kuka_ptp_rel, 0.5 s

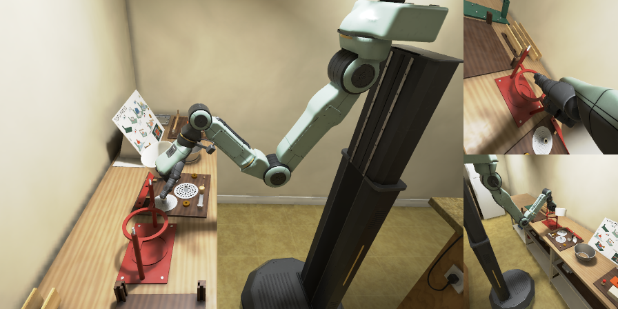R joints 2 21 113 7 -106 -19, 612 20 220, -12 -12 -98, 93 34 -16, 0, tips 80 114 95, 30 51 68, 6 53 66, -16 53 70. Torso joints 772. Base. Camera 560 740 809, -15 -83 -53, -99 14 7

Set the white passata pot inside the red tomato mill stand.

PTP_REL {A1 6.82, A2 -12.98, A3 8.65, A4 17.92, A5 1.54, A6 -17.30}
SET_ring({ring_x 0.0, ring_y 0.9, ring_z -1.2})
